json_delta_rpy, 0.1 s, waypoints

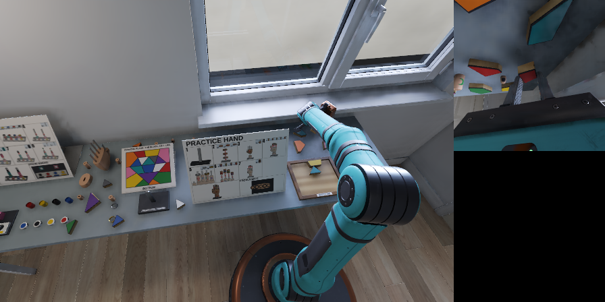R 591 -470 57, 7 -61 -79, 99 11 0, 30. Camera 140 298 898, 51 -26 -82, -45 -89 1

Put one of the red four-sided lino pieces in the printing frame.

{"arm": {"position": {"x": 0.0, "y": 44.7, "z": 20.0}, "rotation": {"roll": -0.1, "pitch": 0.0, "yaw": 0.6}, "grip": 0.25}}
